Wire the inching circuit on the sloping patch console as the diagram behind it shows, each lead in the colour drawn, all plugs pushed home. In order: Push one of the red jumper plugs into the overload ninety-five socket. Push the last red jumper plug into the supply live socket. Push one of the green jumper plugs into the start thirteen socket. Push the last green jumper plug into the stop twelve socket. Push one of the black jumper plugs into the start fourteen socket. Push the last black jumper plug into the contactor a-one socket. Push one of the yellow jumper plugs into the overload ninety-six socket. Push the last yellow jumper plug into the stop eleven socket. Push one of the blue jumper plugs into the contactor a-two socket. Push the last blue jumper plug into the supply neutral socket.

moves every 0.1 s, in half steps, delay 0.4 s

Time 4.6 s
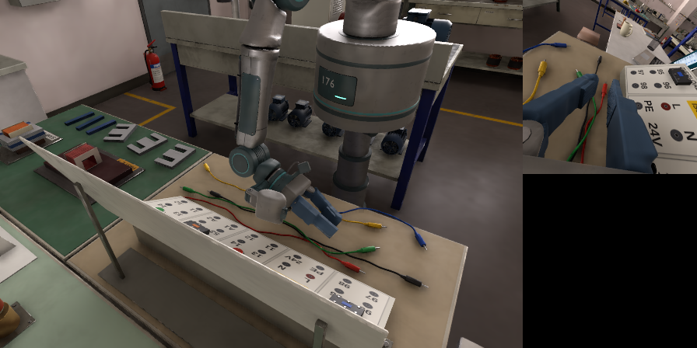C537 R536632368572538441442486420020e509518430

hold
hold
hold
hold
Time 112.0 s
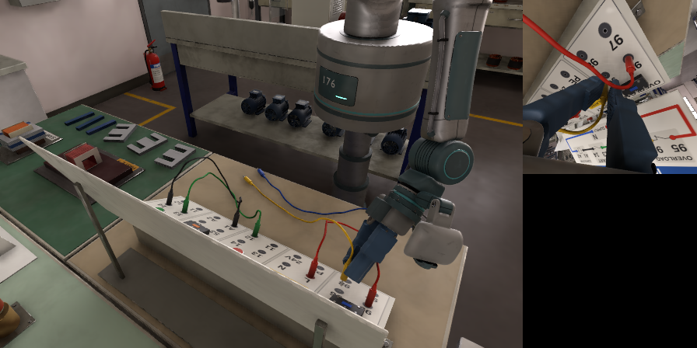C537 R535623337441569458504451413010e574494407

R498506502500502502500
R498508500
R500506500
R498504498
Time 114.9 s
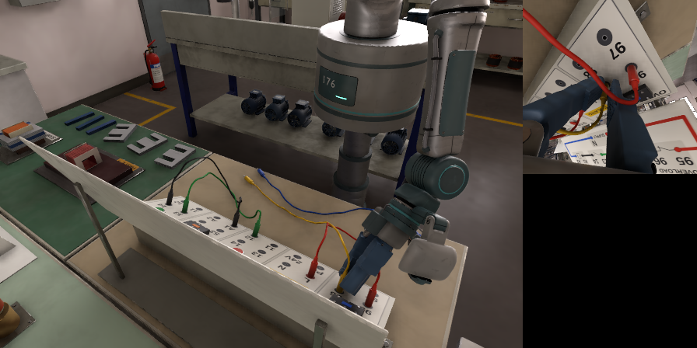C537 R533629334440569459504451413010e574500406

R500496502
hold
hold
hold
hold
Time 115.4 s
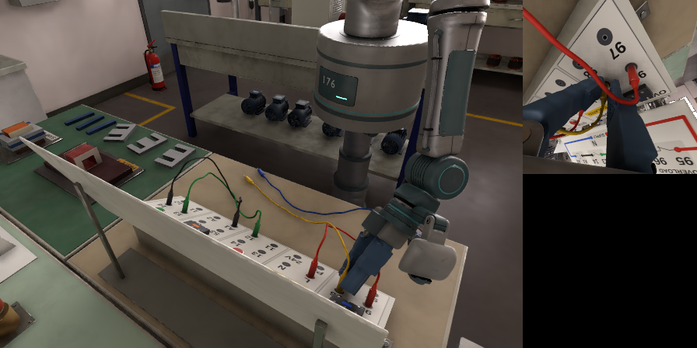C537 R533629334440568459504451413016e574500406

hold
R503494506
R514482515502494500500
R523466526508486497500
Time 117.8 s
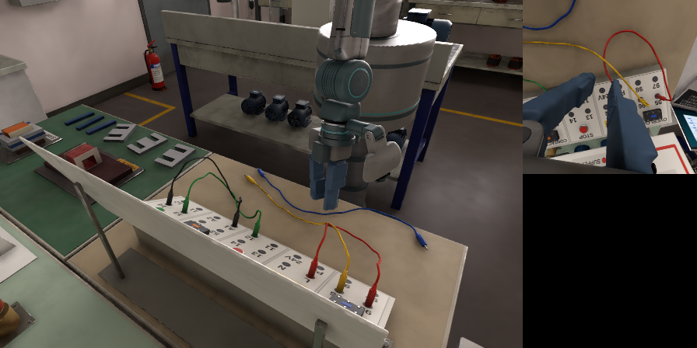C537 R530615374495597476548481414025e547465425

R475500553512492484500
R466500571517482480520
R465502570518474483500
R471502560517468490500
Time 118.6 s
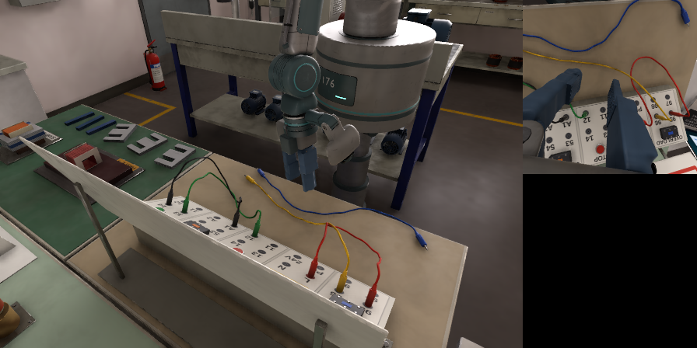C537 R521616392515598491556484419045e532465431

R477502542516466497500
R477502539517466500500
R477504539519466500500
R478504538521466500500
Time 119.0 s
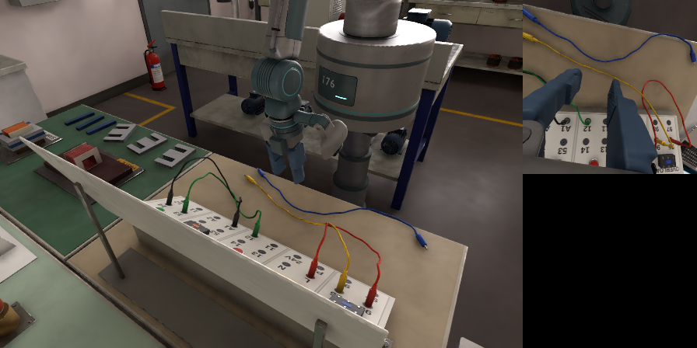C537 R516617401518598507575491435045e528468432

R478504536520466499500
R480504535520468500500
R481506535522468500500
R480504534521468501500
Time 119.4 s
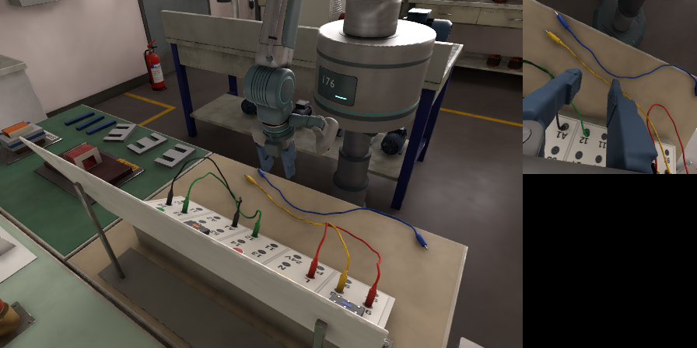C537 R511618409516596524589497455045e526472431

R480504534521468502500
R479504533523468501500
R479506532525470502500
R479506531525470503500
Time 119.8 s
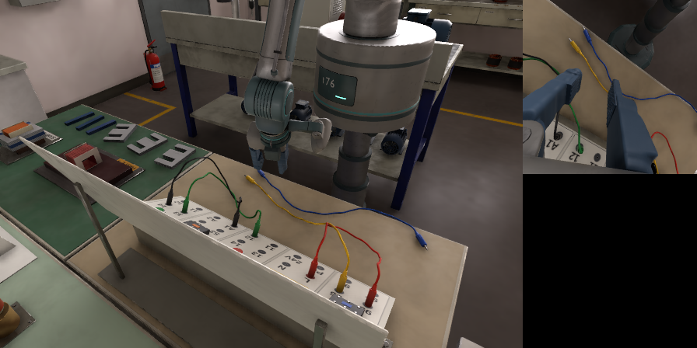C537 R506619416508591541597502477045e526477428

R480506530524470502500
R483506528524470501500
R481508528524470503500
R482508527526470502500
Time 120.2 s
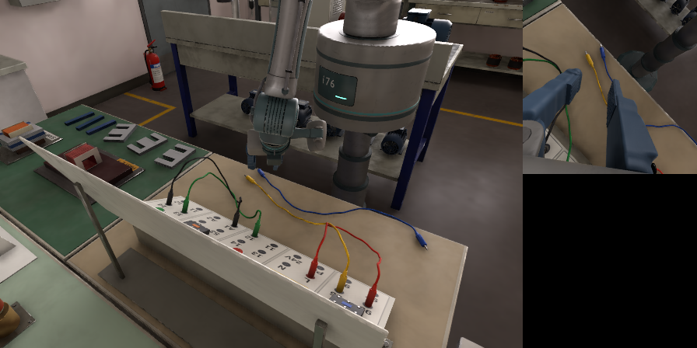C537 R502621422496583556600505500045e527483425

R482508526526472504500
R482510525526472503500
R483512524526472503500
R483512524526472503500
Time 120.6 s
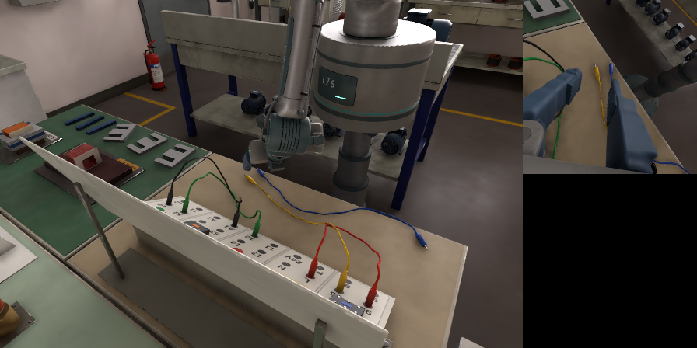C537 R498623428481572567597504523045e529490421

R484514523526472502500
R486518522527472503500
R486524520527472504500
R487528517525474503500
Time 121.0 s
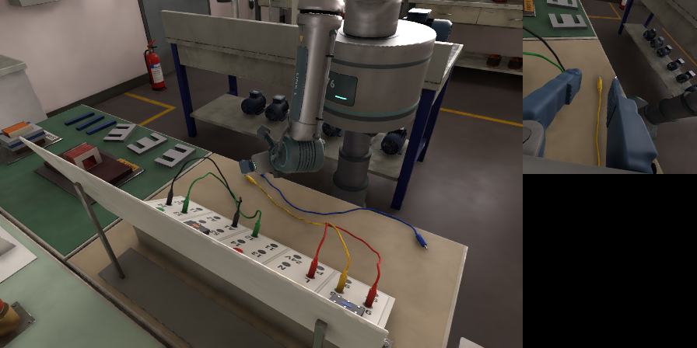C537 R494626433466557575591499542045e532500417

R490532512519478503500
R496530509514486503500
R499522506506492501500
R499514504
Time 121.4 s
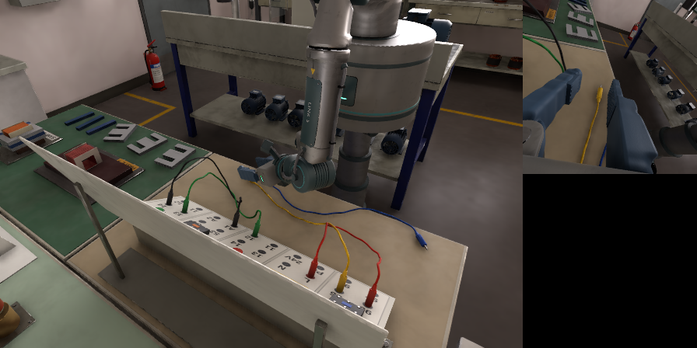C537 R491631436450541576580490559045e535512414

hold
hold
hold
hold
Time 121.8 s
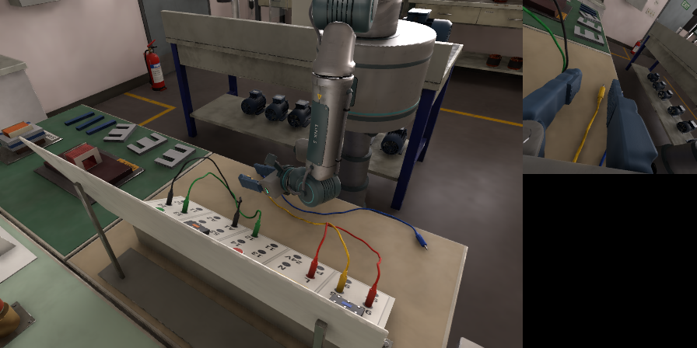C537 R490636438442534574575486565045e537523413

hold
R495504512502504501475
R489510519502508501500
R484516526499510501500
R486518525499512501500
R489522522499512502500
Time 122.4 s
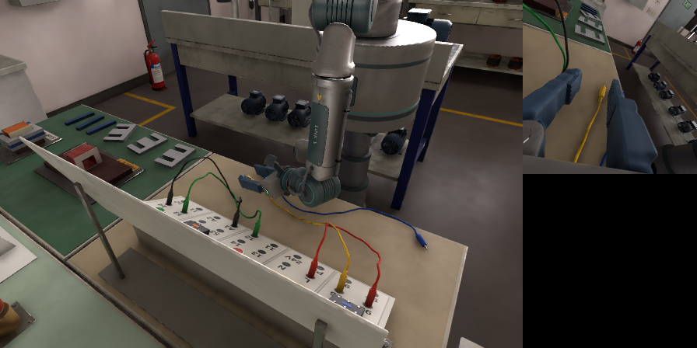C537 R490637438442534574575486565045e537523413

R493524518499510502500
R496522512500506500500
R497518508
R499512504
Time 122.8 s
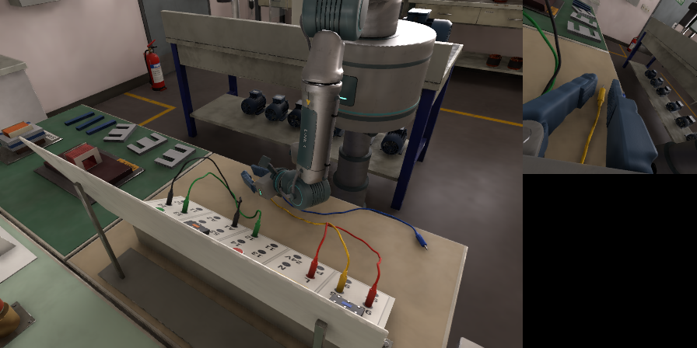C537 R487640442447534578579487559020e532528415

R500508503
R500506500
R500506500
R502506501
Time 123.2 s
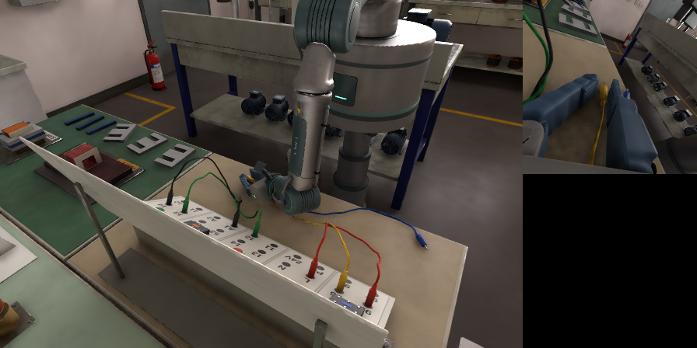C537 R485645444451533581582487555020e530533417

hold
hold
R502506501500500497481
hold
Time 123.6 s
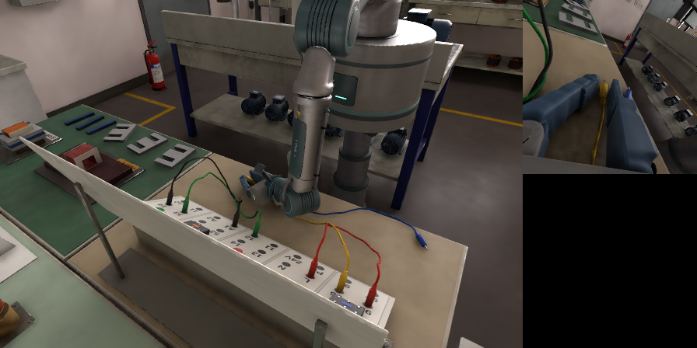C537 R485647444451533581583487555019e530535417

hold
hold
hold
hold
hold
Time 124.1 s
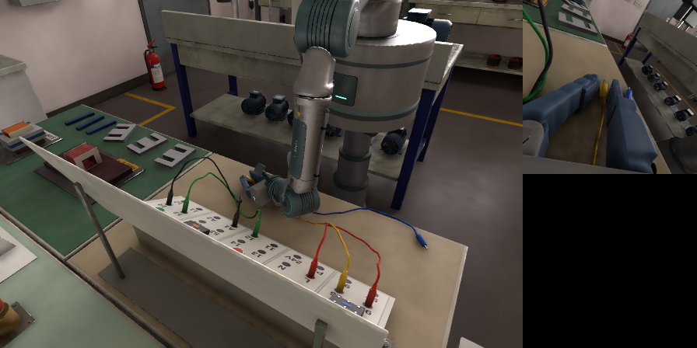C537 R485647444451533581583488555011e530536417

hold
R505494504
R505484504
R503458500498498496500
R504436495496496495500
R506422485488490489500
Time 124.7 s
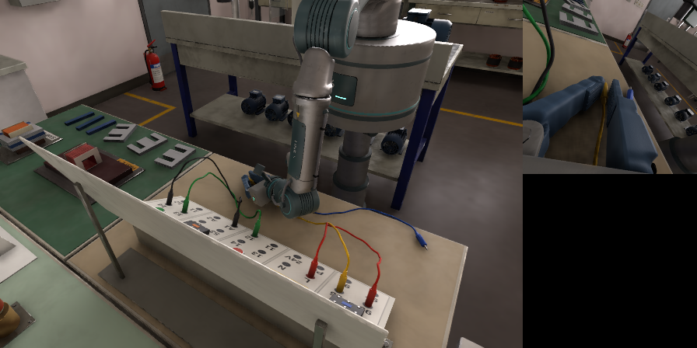C537 R485647444451533581583488555011e530535417

R508422473481484485500
R511432466475482481500
R513448465476482480500
R516460462473484479500
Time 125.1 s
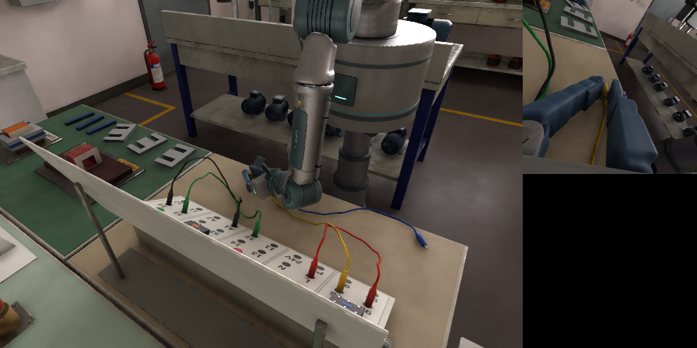C537 R486640443451536579581486557011e530526416

R517468459473484480500
R516472459472484480500
R517476458472486479500
R517480457470486479500
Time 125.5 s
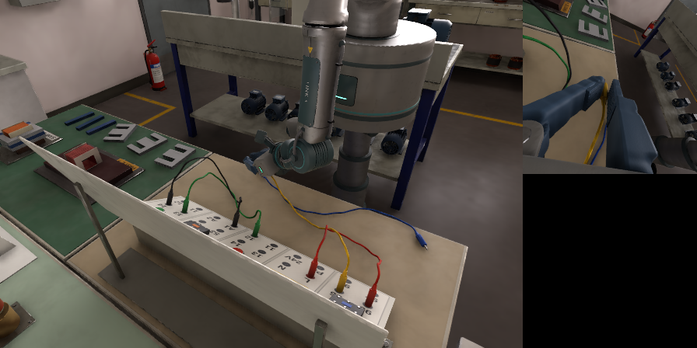C537 R488626436447554565571487569011e533499416

R519484454471486479500
R521486454470486478500
R520486454469488478500
R520488454471488478500
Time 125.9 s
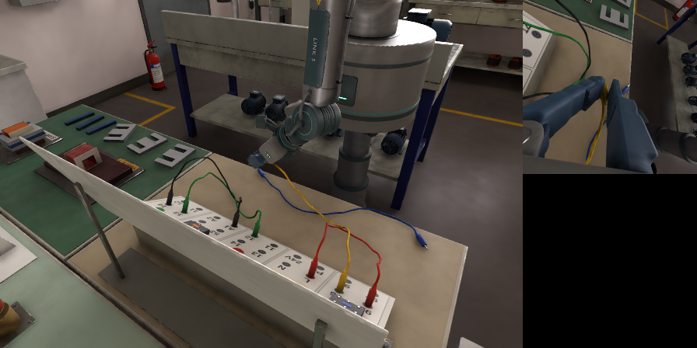C537 R491620427449573546561492579011e535482420

R520492451470488478500
R521494450470488478500
R520496448470490478500
R520498448468494477500
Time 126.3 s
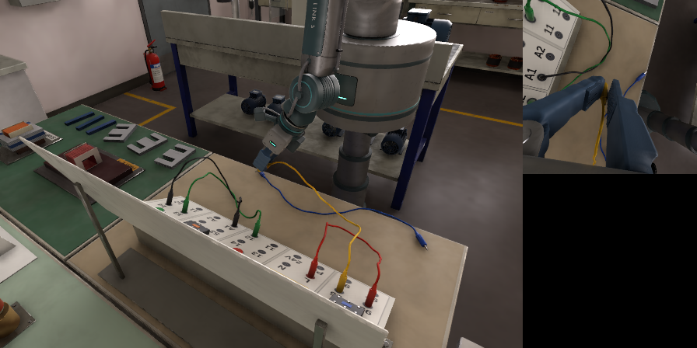C537 R496617417458588524552501586011e535470426

R520502448467496476500
R518504449468498475500
R516508447470498474500
R515514445469498477500
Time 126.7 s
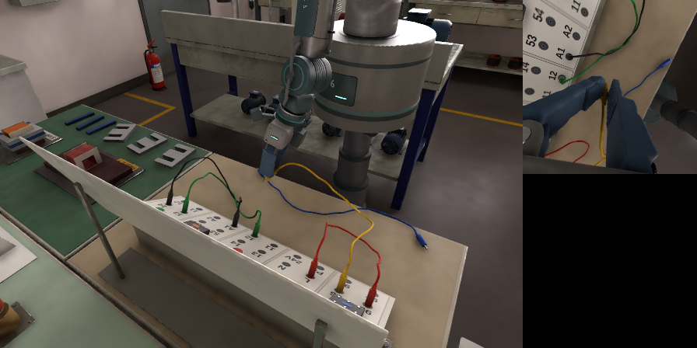C537 R500616405471596502545512588011e534465431

R512520445469498477500
R506532439467496479500
R502542441469494478500
R495546451477494484500
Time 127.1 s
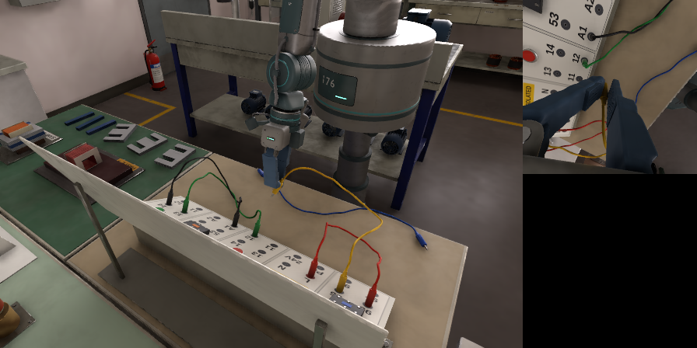C537 R503617393488597480546523586011e529465434

R492542465485496491500
R493530481
R495516491
hold
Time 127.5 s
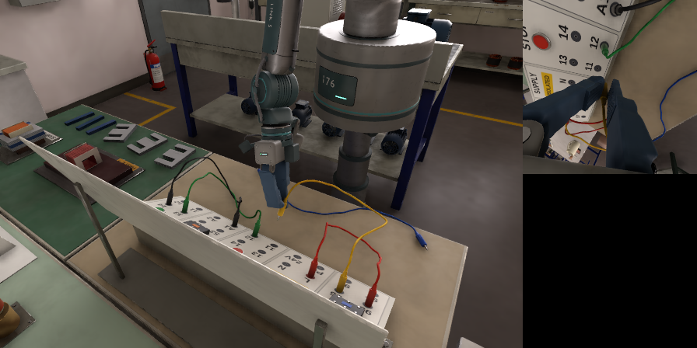C537 R505624380504591459548534581011e521475433

hold
hold
hold
hold
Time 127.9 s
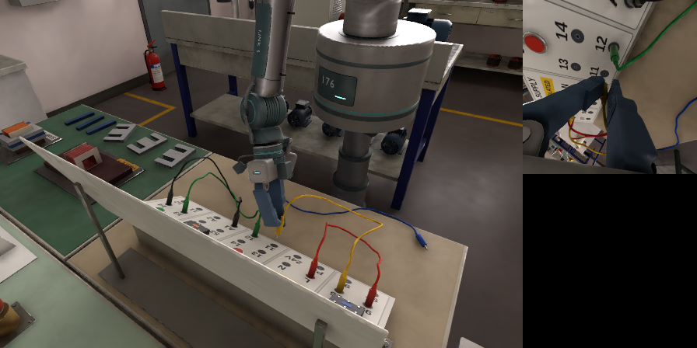C537 R503630375509588453548538579011e517484431

hold
hold
hold
hold
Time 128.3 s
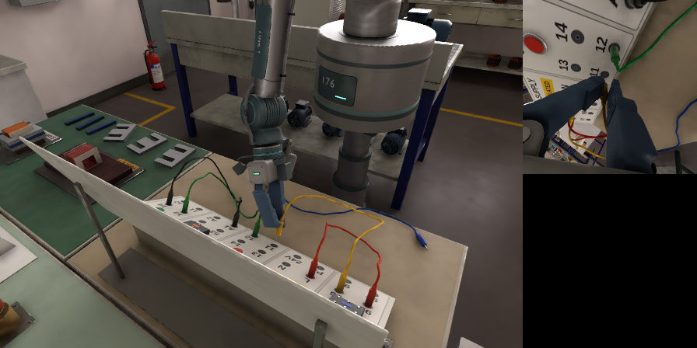C537 R503631375509588453548538579011e517485431

hold
R498504501499498498500
R497510499
R497510499
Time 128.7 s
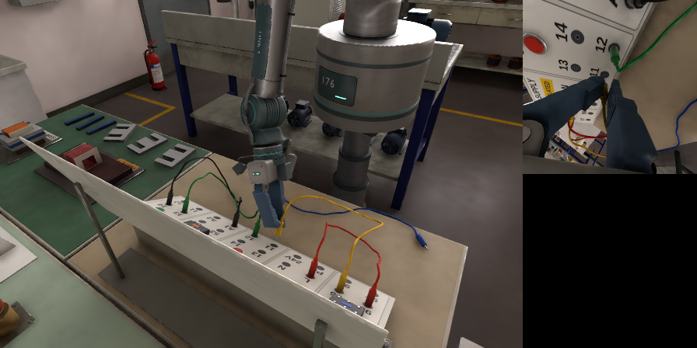C537 R503631375509588453548538579011e517485431

R499506498497500499500
R498504497
R497506499
R497506499
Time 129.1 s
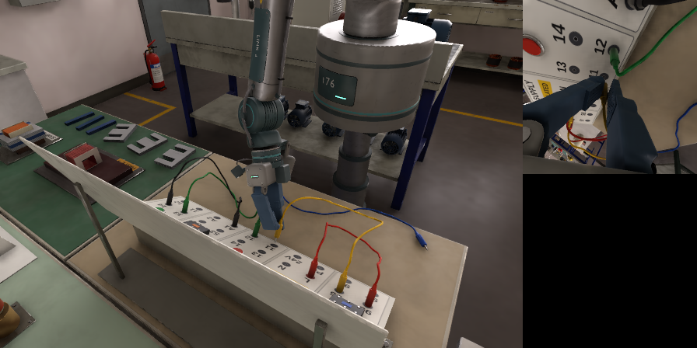C537 R502633374510588453548537580011e516487431

R499506498
R499508498
R498510497
R498510497501500502500
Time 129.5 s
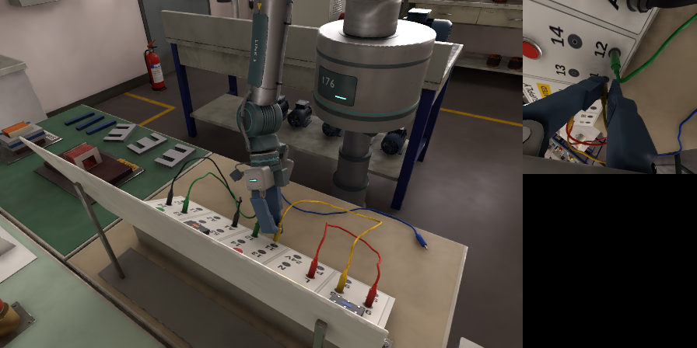C537 R502634373510587452548538579011e515489430

R498510497
R497514495503502501500
R497516495503502501500
R499516494
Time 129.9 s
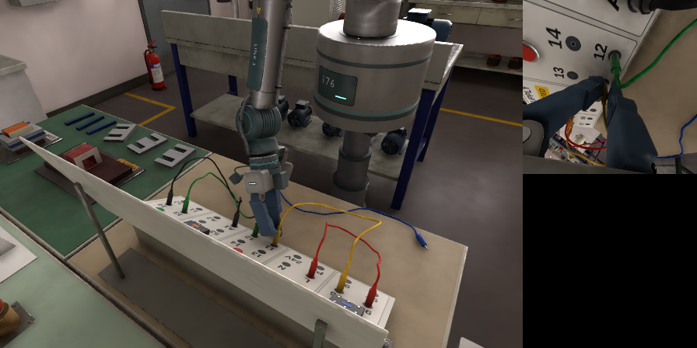C537 R501636373511587452548538579010e515490430

hold
R500514496
hold
hold
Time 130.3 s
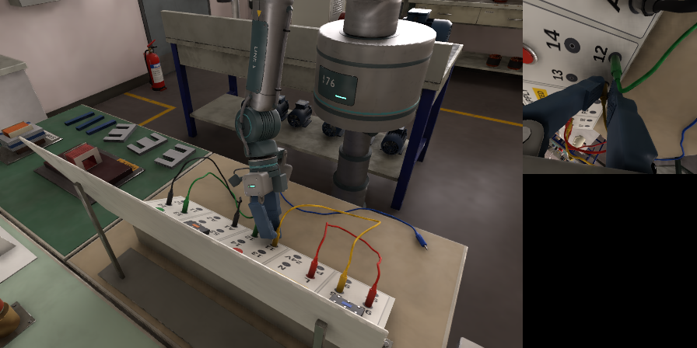C537 R501637372510587452548538579010e515492430

R499510498
R500506500
R501502502
R502498503
R502496503500500500500
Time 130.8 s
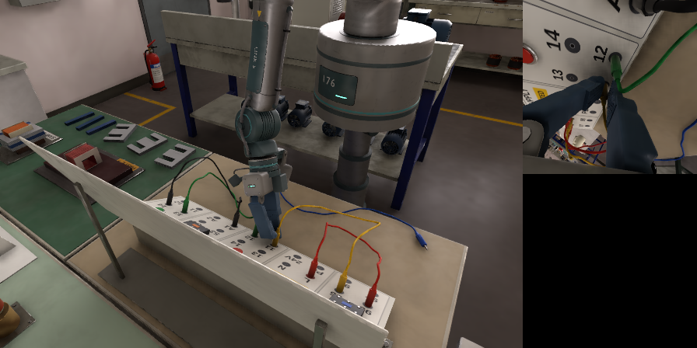C537 R501637372510587452548538579010e515492430

hold
hold
hold
hold
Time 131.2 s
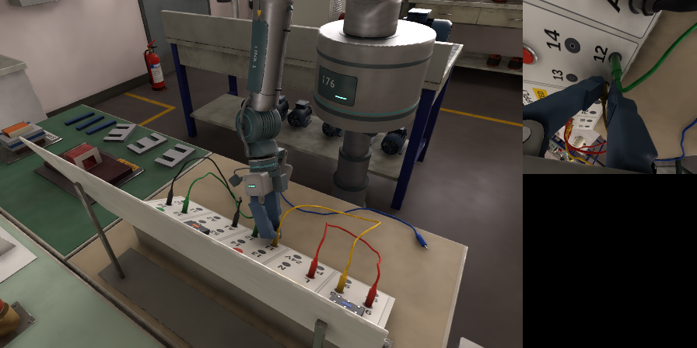C537 R501637372510587452548538579010e515491430

hold
R503494505
hold
R505494504
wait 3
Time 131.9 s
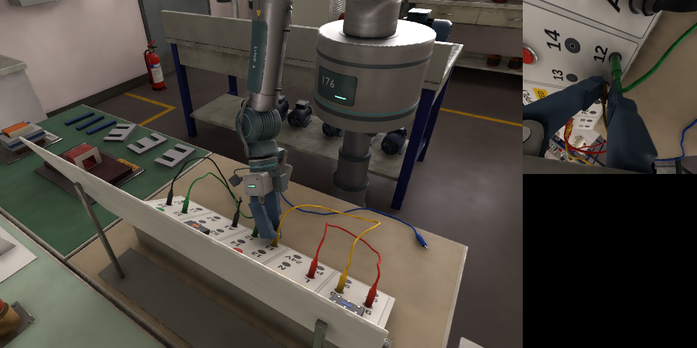C537 R501637372510587452548538579011e515491430

R503496505500500500514
R503498505
hold
hold
hold
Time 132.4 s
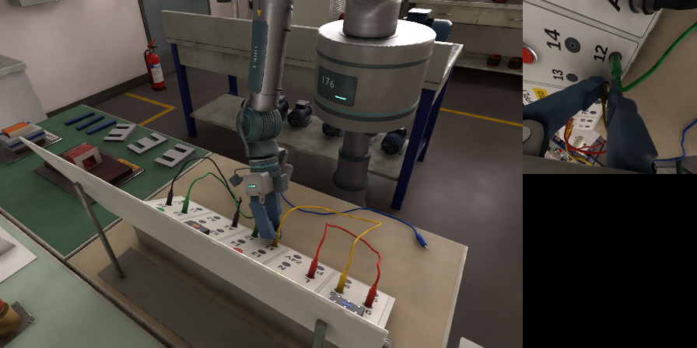C537 R501637372510587452548538579011e516491429

hold
hold
hold
R500476519503502501500
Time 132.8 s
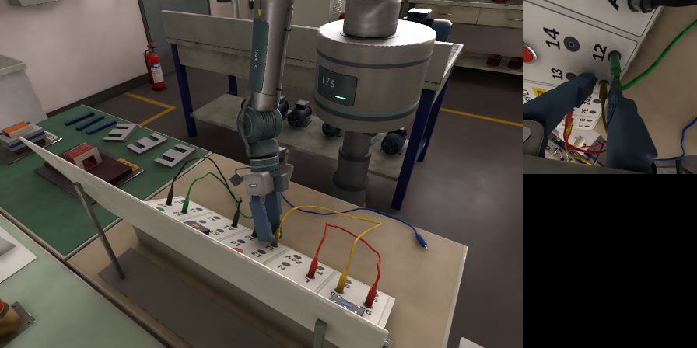C537 R501637372510587452548538579025e516491429

R497454537507506503500
R492438556515510509500
R493440571524512516500
R492450572529510519500
R494464569532508522500
R495474565532504524500
